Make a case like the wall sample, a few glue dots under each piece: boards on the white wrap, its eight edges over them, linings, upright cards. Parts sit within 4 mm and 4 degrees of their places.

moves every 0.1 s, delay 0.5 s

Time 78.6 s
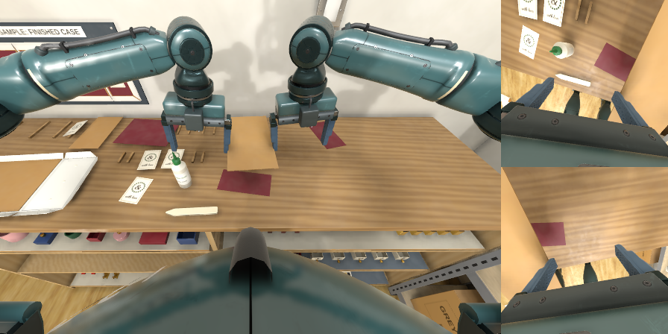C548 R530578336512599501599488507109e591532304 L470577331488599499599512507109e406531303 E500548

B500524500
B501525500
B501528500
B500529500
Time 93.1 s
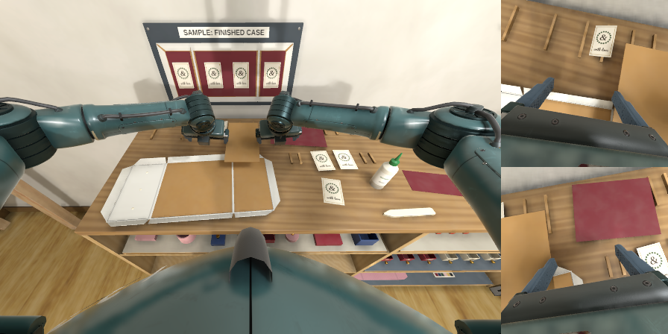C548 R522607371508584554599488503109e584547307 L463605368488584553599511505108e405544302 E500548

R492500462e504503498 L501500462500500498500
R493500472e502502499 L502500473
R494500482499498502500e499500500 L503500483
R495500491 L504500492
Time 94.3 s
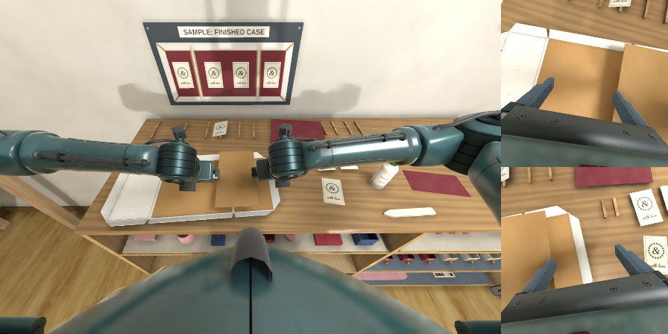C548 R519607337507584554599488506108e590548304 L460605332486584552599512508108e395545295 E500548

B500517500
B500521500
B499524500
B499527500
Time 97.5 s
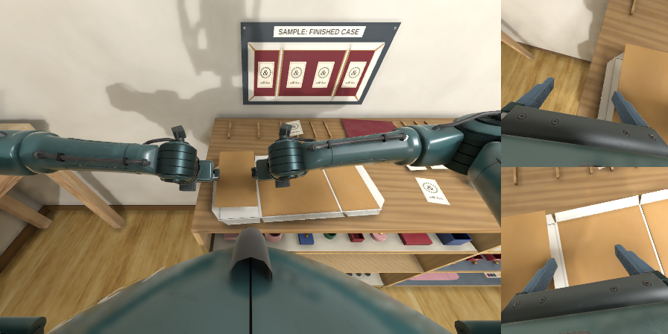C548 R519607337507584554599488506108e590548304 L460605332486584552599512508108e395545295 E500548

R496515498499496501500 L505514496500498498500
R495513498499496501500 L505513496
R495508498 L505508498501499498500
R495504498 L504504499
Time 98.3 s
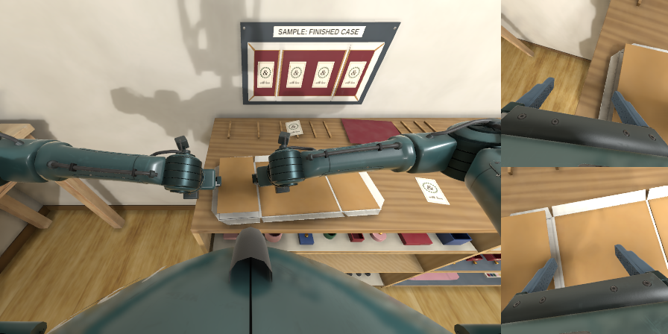C548 R519613337505584554599488509108e590551304 L461612330484584551599512511108e396548295 E500548

hold
R495499498
hold
R495500498 L504500501
R496503499 L505503502
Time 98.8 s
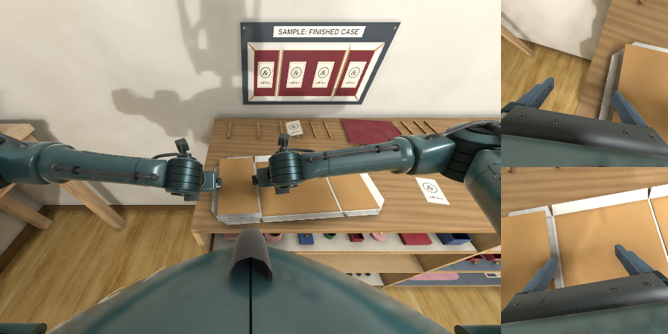C548 R519614337505584554599488509108e590552304 L461612330484584551599512512108e397549295 E500548

R497507499 L505508502500502498500
R496509499 L505510502
R496509499 L504510501
R495509498 L504510501
R496508498 L504508501
L505504501
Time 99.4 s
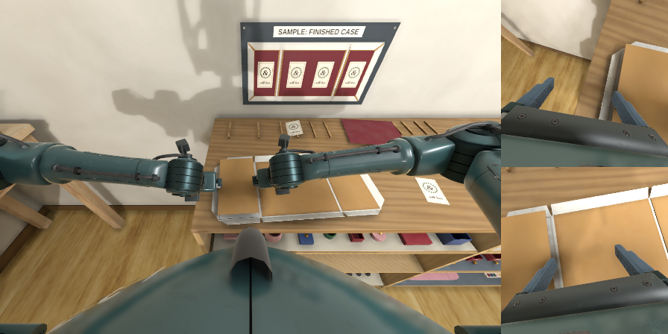C548 R520615337505584554599488509108e590552304 L461614330484584552599512512108e397550296 E500548

R496502498 L505501500
R496502498499499501500
hold
hold
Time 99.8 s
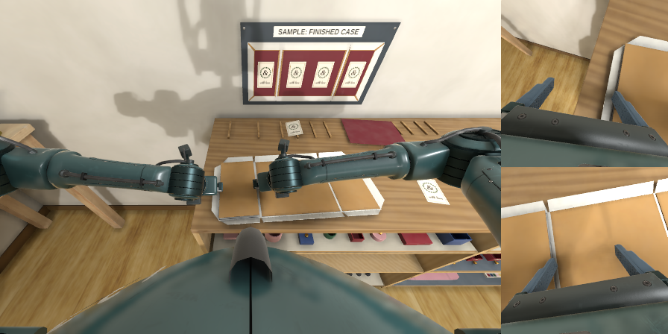C548 R520619337505584554599488510108e590555303 L461619331484584551599512511108e397553295 E500548

hold
hold
R496500499 L504499500
R498500499 L502499500
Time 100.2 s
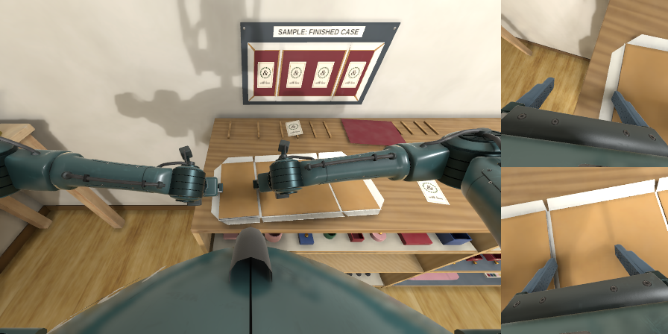C548 R520619337504584554599489509108e591555303 L461619331484584551599512511108e397553295 E500548

R500500499 L500499500
R503500499 L498498500e498494499
R504498499 L496496500e497494498
R504492500e505490500 L496491500
R502484500e504487501 L497485500500500500500
R502473500 L498473499
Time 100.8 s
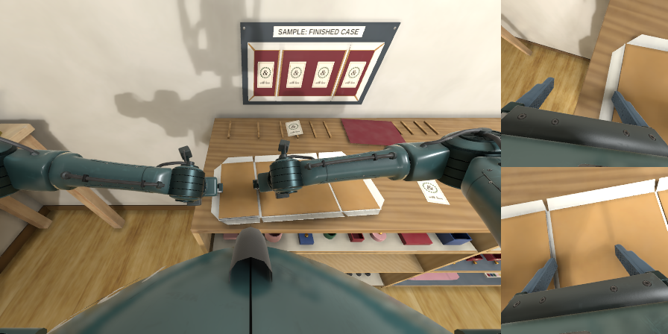C548 R520619337504584554599489510109e591555303 L461619330485584551599511511109e396553295 E500548

R503465499 L498465499
R502469499 L498470500
R501480500 L499480500
R501491501 L500490500
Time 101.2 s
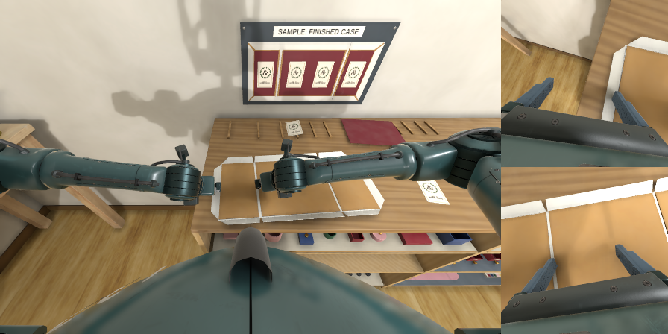C548 R521617337503584554599490511110e593551302 L459616330486584552599510510110e395550294 E500548

R500497500
hold
hold
hold
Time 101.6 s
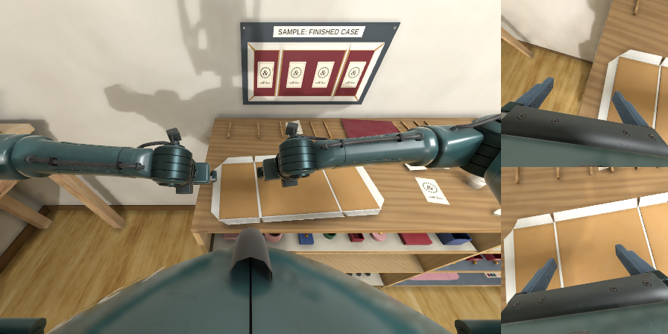C548 R522604337503584554599490511110e595546302 L458604330486584552599510510110e393544293 E500548

B500496500
L500500500 B500491500
B500485500
B500479499
B500473499
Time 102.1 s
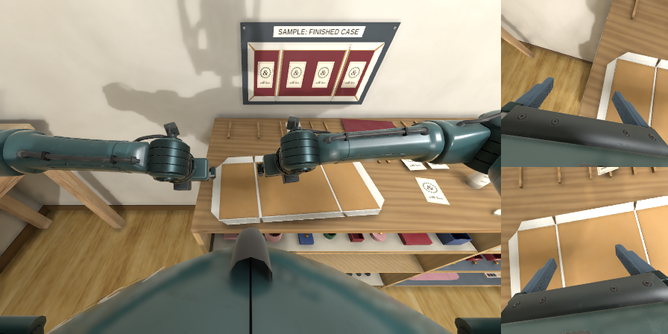C548 R522603337503584554599490510110e595545302 L458602330486584552599511510110e393544293 E500548

B500470499
B499467499
B499465499
B500465499
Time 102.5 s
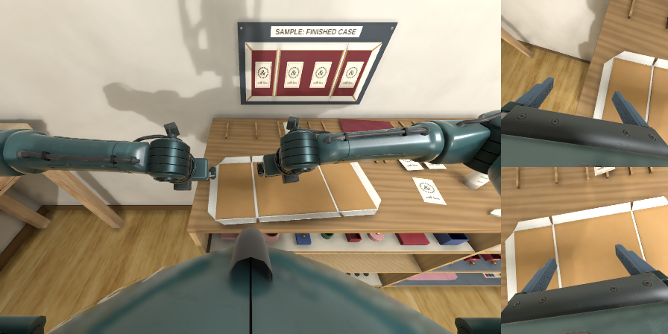C548 R522603337503584554599489510110e595545302 L458602330486584552599510510110e393544293 E500548

B500467499
B500469500
B500472500
B500476499
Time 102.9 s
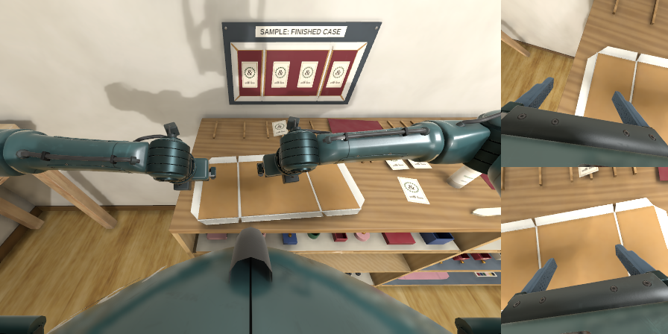C548 R522603337503584554599489510110e597545302 L458602330486584552599510510110e395544293 E500548

B499481499
B499487500
B500493500
hold
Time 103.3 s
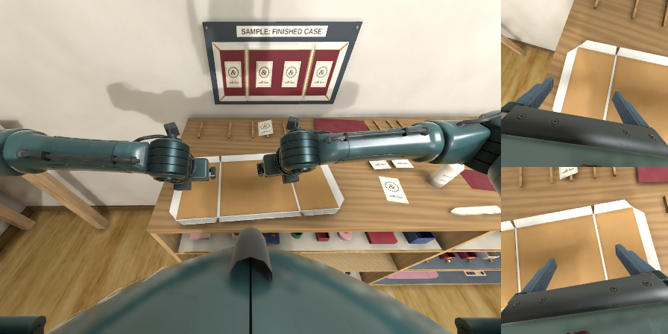C548 R522603337503584554599490510110e595545302 L458602330486584552599511510110e393544293 E500548

hold
hold
hold
hold
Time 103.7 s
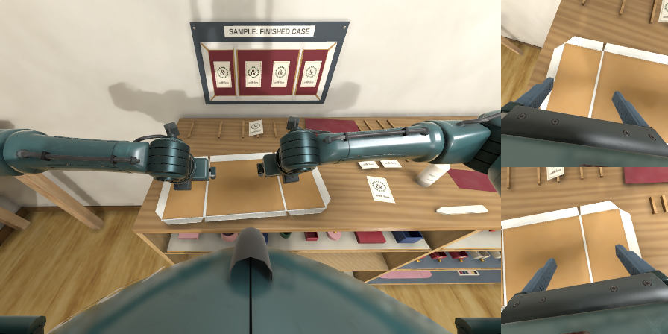C548 R522603337503584554599490511110e595545302 L458602330485584552599511510110e392544293 E500548

R504500500501504503500 L498499500
R508501501502508507500 L496498500
R516502501504515512500 L495498500
R522502502506521517500 L493497500
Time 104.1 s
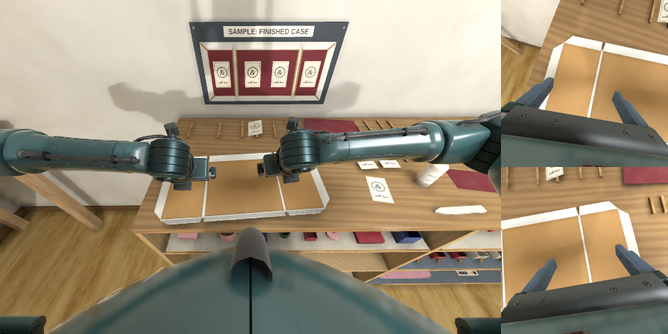C548 R522603337503584554599490510110e595545302 L458602330486584552599511510110e393544293 E500548

R526502503507525520500 L490496499500501499500
R528502502508526521500 L487494499
R529501502508527522500e526511473 L483493499500501499500
R531501502508527522500e524509472 L481493499499501499500
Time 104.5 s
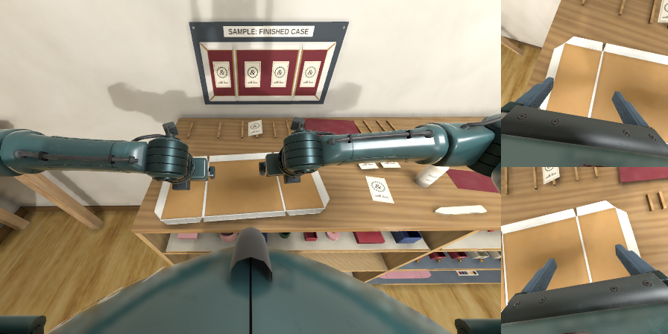C548 R524603337502584555600494504110e597547301 L458602330486584552599511510110e392543293 E500548

R532502502508527522500e523508471 L480492499499501499500
R533502501509526522500e523506469 L479492499500501499500
R536500501510526523500 L479492499500501499500
R538500500510525523500 L479491499500501499500
